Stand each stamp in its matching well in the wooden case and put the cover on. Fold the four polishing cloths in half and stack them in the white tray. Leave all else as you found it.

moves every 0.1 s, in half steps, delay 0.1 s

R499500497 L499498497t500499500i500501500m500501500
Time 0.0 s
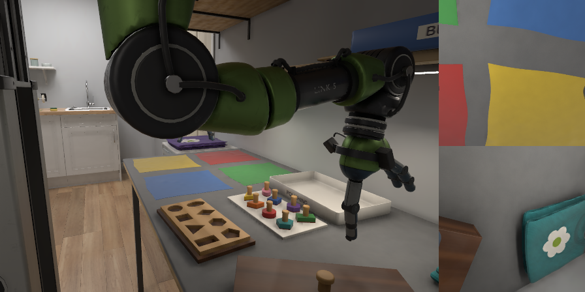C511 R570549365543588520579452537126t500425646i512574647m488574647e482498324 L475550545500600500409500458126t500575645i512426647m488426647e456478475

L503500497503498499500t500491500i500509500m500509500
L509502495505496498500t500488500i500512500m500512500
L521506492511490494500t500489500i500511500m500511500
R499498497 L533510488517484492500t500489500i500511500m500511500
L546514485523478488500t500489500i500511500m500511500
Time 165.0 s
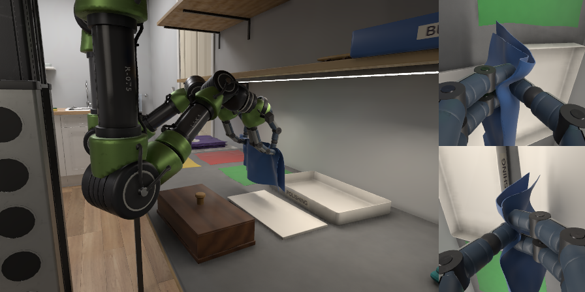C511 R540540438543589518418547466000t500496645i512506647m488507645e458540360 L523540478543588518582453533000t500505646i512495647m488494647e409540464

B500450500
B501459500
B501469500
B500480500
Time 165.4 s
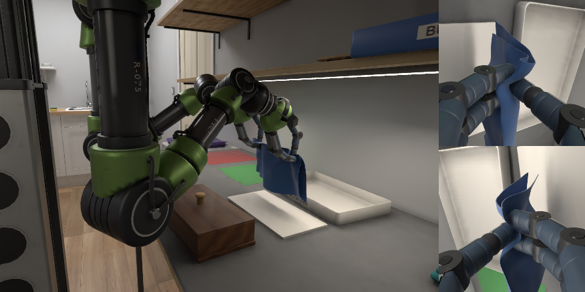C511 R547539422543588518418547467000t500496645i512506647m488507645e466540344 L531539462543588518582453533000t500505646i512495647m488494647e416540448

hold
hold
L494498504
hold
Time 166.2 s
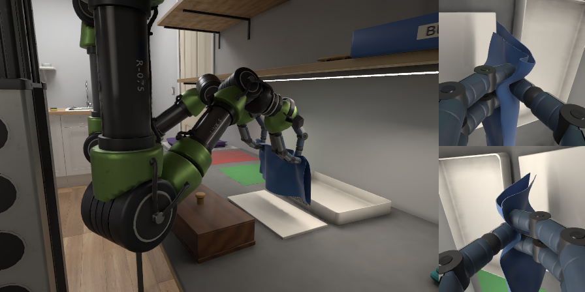C511 R548539420543589518418547466000t500496645i512506647m488507645e467540342 L531540460543588518582453533000t500505646i512495647m488494647e417540446

hold
hold
hold
hold
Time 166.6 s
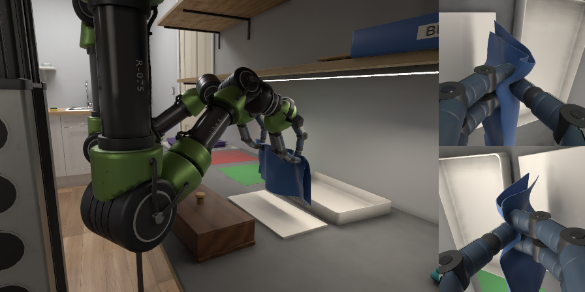C511 R548539420543588518418547466000t500496645i512506647m488507645e467540342 L531540460543588518582453534000t500505646i512495647m488494647e417540446

hold
hold
hold
hold
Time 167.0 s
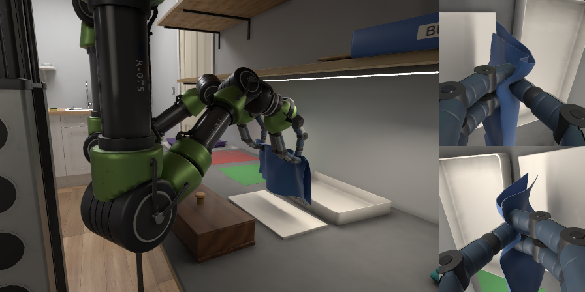C511 R548539420543588518418547466000t500496645i512506647m488507645e467540342 L531540460543588518582453534000t500505646i512495647m488494647e417540446

hold
hold
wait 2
R506498502 L506498502
R515498506 L515498506
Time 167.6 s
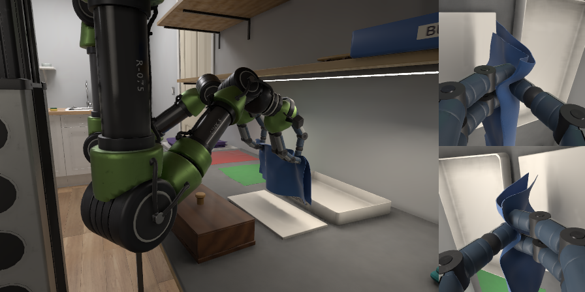C511 R548539420543588518418547466000t500496645i512506647m488507645e467540342 L531540460543588518582453534000t500505646i512495647m488494647e417540446

R529500513 L531500515
R543500521501500498500 L543500521501500498500
R553500525 L554498527
R559498529502500496500 L560498528502500496500
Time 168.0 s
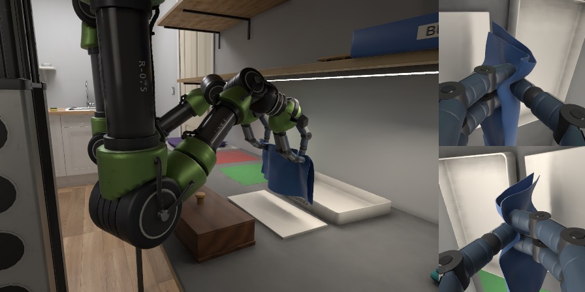C511 R552540422543588518418547466000t500496645i512506647m488507645e469540346 L535540462543588518582453534000t500505646i512495647m488494647e421540446

R562498528 L562498528
R564498529502502496500 L562500528
R564498529 L564498529502502496500
R564500529 L563500531
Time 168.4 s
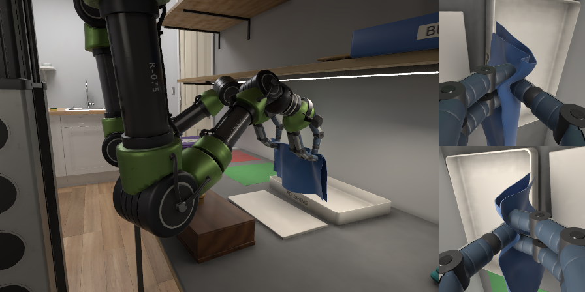C511 R563540428544588518419548467000t500496645i512506647m488507645e476540354 L547540468544588518581452533000t500505646i512495647m488494647e433540447

R564502529502500496500 L563500531
R562504528t500522487 L563502531
R562508528 L564506529501500498500
R563510527 L564510527
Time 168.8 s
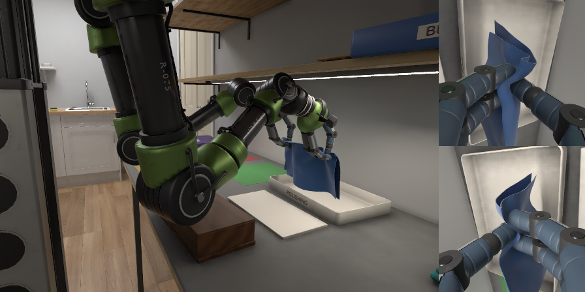C511 R574540433546587518419549467000t500496645i512506647m488507645e483538360 L558540473545587518581451532000t500505646i512495647m488494647e442538448

R563514527 L563514527
R561516526500500500500 L563516527500500500500
R561518526499500502500 L561518526
R562522524 L561520526499500502500
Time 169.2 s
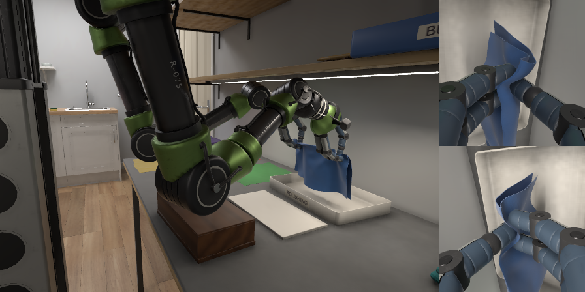C511 R585543437545587518419549467000t500496645i512506647m488507645e489536366 L569543478545587518581451532000t500505646i512495647m488494647e451536450

R562524524499500502500 L559524525
R560524523499500502500 L560524523499500502500
R562522524499500502500 L560524523499500502500
R562520524499500502500 L562520524499500502500
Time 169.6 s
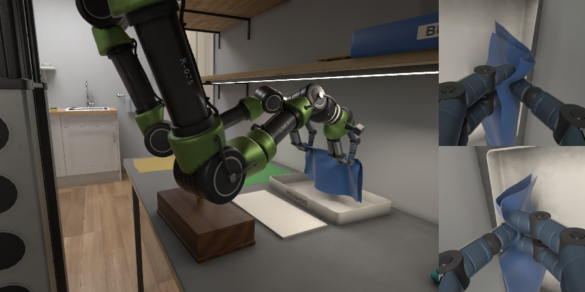C511 R595547441544588518418547467000t500496645i512506647m488507645e496533371 L579547482544588518582452533000t500505646i512495647m488494647e460532452

R562518524499500502500 L563518525
R562516524 L563516525499500502500
R556512522499500502500 L556512522
R547508518 L549508518
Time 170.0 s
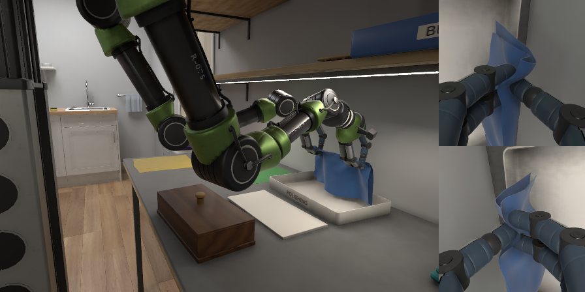C511 R606551446543589517418546467000t500496645i512506647m488507645e504528376 L589551486543589517582454533000t500505646i512495647m488494647e469527455

R534504512 L533504514
R522502509 L522502509500500500500
R511502505 L511500505
R506498502
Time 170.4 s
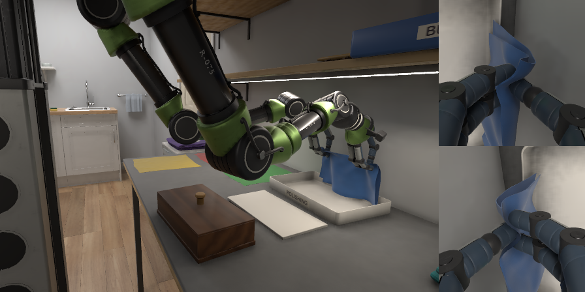C511 R612552448542589517417545467000t500496645i512506647m488507645e508526378 L595552488542589517582454533000t500505646i512495647m488494647e473525456

hold
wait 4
R496498498
L496496498
hold
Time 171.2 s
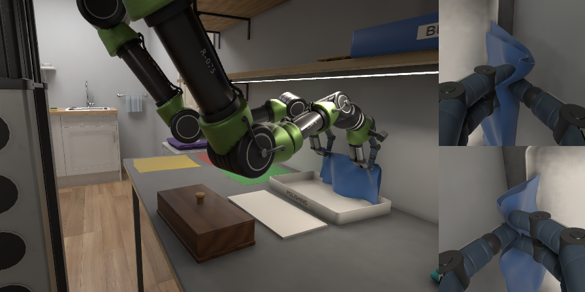C511 R612552448542589517418546467000t500496645i512506647m488507645e508526378 L596552489542589517582454533000t500505646i512495647m488494647e474524456

hold
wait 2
R496502498 L496502498
R493506497 L495508496
R490514493 L490516493
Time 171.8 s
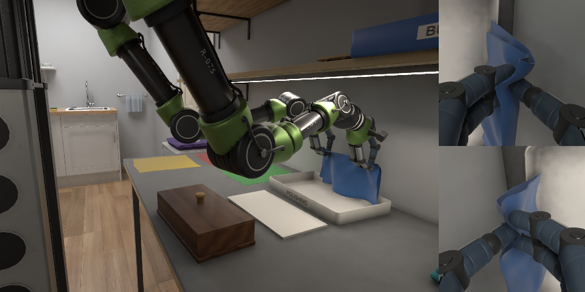C511 R612552448542589517418546467000t500496645i512506647m488507645e508526378 L596552489542589517582454533000t500505646i512495647m488494647e473525456

R486520492 L486522492
R482524490501502503500 L482526492499502502500
R478528491 L480528491
R474528489 L476528490
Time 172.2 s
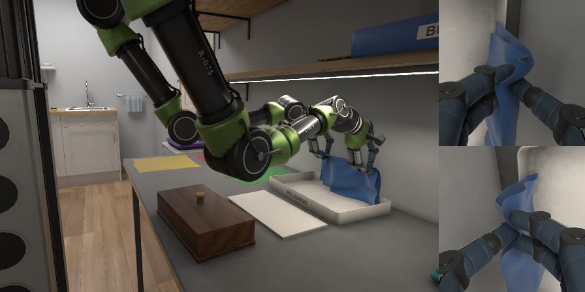C511 R610555447542589517417545467000t500496645i512506647m488507645e506527377 L594556487542589517583455533000t500505646i512495647m488494647e471526456

R474528489 L474528489
R472526488 L472528488499500502500
R471526487499500502500 L472524488
R470524489 L471524487
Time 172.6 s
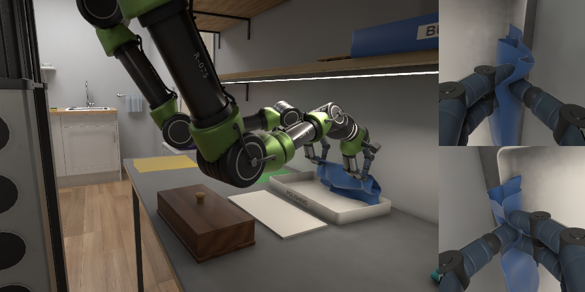C511 R606560445541589517417545467000t500496645i512506647m488507645e502530374 L590560486541590516583455533000t500505646i512495647m488494647e467529454

R470524489 L470524489499500502500
R470524489499500502500 L470524489
R471524487 L470524489499500502500
R471524487499500502500 L471524487
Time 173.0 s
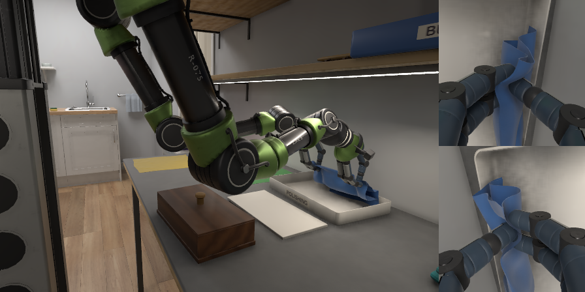C511 R601565444540590516416544467000t500496645i512506647m488507645e498532372 L585565484541590516584456533000t500505646i512495647m488494647e462531453

R471522487499500502500 L471524487499500502500
R470522489 L471522487499500502500
R470522489499500502500 L469522487
R471522487498500504500 L468524489498500504500
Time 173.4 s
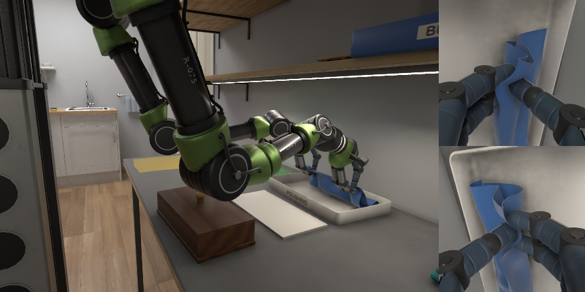C511 R596568442540590516416543467000t500496645i512506647m488507645e495534369 L580569482540590516584457533000t500505646i512495647m488494647e458533452

R469522487 L469522487
R469520487 L469522487
R466522488499500502500 L469520487499500502500
R466520488498500504500 L467520486498500504500
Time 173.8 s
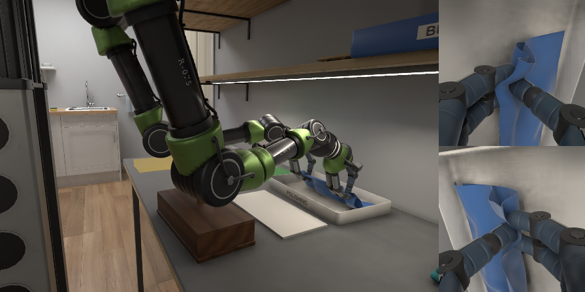C511 R592572440538591515415541467000t500496645i512506647m488507645e491535366 L576573480538591515585459533000t500505646i512495647m488494647e453535451

R468520489 L469518487
R472518488 L471516487
R476514490499500502500 L473516491499500502500
R480510491 L481510494499500502500
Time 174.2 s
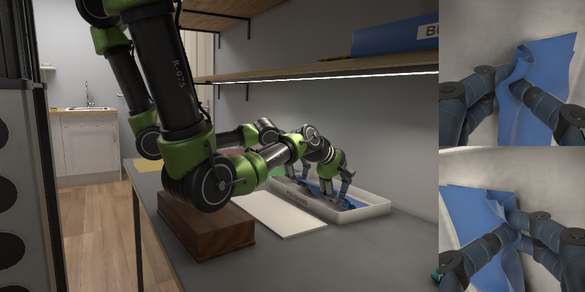C511 R587576438537592515415540467000t500496645i512506647m488507645e488537364 L571576478537592514585460534000t500505646i512495647m488494647e449536450

R485506494499500502500 L487508495
L493504497
hold
hold
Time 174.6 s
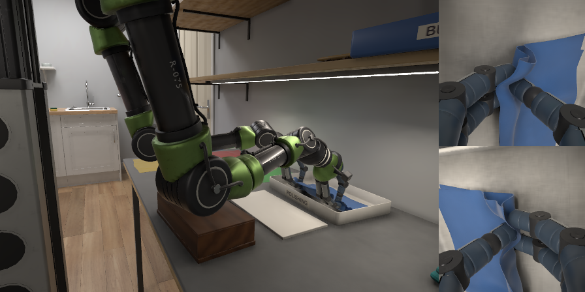C511 R585577437536592514414539466000t500496645i512506647m488507645e487537363 L569577477536592514586461534000t500505646i512495647m488494647e448537450

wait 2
R495498496501500498500 L494494498501500498500
R492496494502498496500 L491490496502498496500
R488492493502498494500 L487486495502498494500
R487486495502498494500 L487484495502500494500
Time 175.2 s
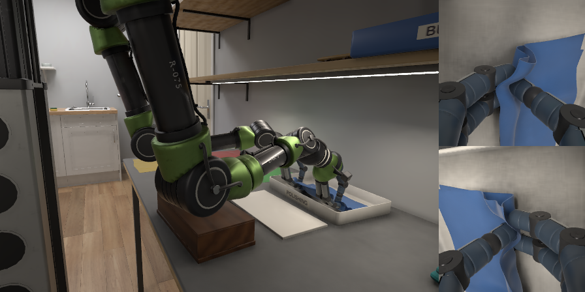C511 R584577437537592515415540466000t500496645i512506647m488507645e486537362 L568577477537592515585460534000t500505646i512495647m488494647e446537450

R487484495502500494500 L487484495
R487480495m500486493 L487482495t500475485m500521489
R487480495t500513492i500489494m500493496 L487480495t500484490i500511493m500512493
R485478494t500495498i500504498m500505500 L485478494t500503497i500495498m500496498
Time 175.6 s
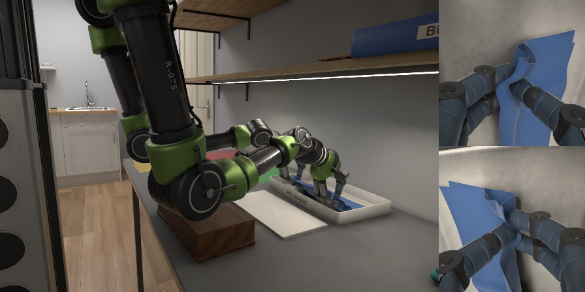C511 R582574436539591516416542466000t500496645i512506647m488507645e484538360 L566574476539591515584458534000t500505646i512495647m488494647e444538449

R483478493t500484501i500513500m500514502 L482478492t500514499i500488499m500485499
R480476491t500481501i500517500m500516502 L480476491t500519500i500483500m500484499
R479474493498500504500t500483502 L478474491498500504500
R477472492497500507500t500492501i500507501m500506501 L479472493497500507500t500508501i500492501m500493501
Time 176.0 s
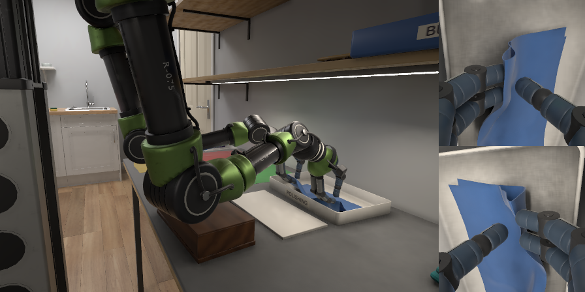C511 R580571435539590516416543466020t500481645i512518646m488519646e482539359 L563571475539591515584458534020t500519645i512483646m488482646e441538449

R480470491494500515500i500502500m500501500 L481470494496500514500m500498501
R483468493492500518500t500496500i500505500m500504500 L483468493494500519500t500505500i500495500m500495500
R487468495490500524500t500488500i500513500m500512500 L487468495492500523500t500513500i500487500m500487500
R491470496489500526500t500488500m500513500 L490468493489500526500i500487500
